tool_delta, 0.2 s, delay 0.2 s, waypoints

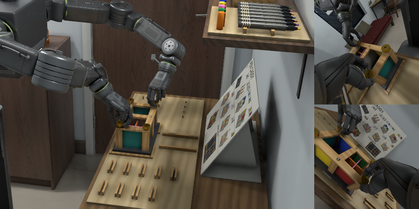R -93 750 1381, -1 100 1, 100 1 -7, 21, tips 10 22 104, 20 54 105, 5 55 105, -8 34 49, -18 33 44. L 24 750 1545, 0 100 0, 50 0 87, 20, tips 15 -23 104, 20 -56 105, 6 -55 105, -8 -35 48, -18 -34 43. Base. Camera 868, 2 44 90, 100 -4 0

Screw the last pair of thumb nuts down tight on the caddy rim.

R499499497500499446509t501496500i500506500m500508500r500500500l500500500 L501499497500500449508t500504500i500497500m500497500r500501501l500500500 B500500500
